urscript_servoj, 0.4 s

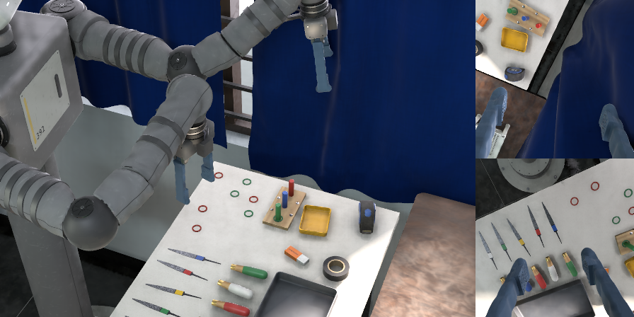R joints 91 23 -79 105 -130 126 -123, 464 -41 245, -1 0 -100, 34 94 0, 72. L joints 88 -20 50 66 49 155 88, 673 301 360, 17 4 -98, -18 98 1, 124. Camera 951 -1208 1458, -23 70 -67, 96 29 -2
servoj([1.5873, 0.4089, -1.3727, 1.8254, -2.2730, 2.2067, -2.1450]) # right
rq_move(107) # right
servoj([1.5404, -0.3454, 0.8670, 1.1435, 0.8613, 2.7094, 1.5395]) # left
rq_move(0) # left

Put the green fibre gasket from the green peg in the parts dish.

servoj([1.5179, 0.2436, -1.3761, 1.5847, -2.3790, 2.1765, -1.8702]) # right
rq_move(136) # right
servoj([1.5761, -0.3142, 0.7237, 0.9175, 1.1467, 2.6656, 1.8491]) # left
